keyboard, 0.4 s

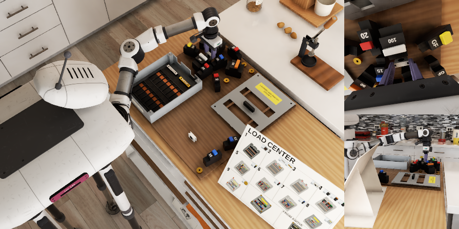R 90 1403 1236, 0 100 0, -60 0 80, 37. Base. Camera 1476, -5 84 54, 100 6 0

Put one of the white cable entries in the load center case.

> a26 r54 s35 x10
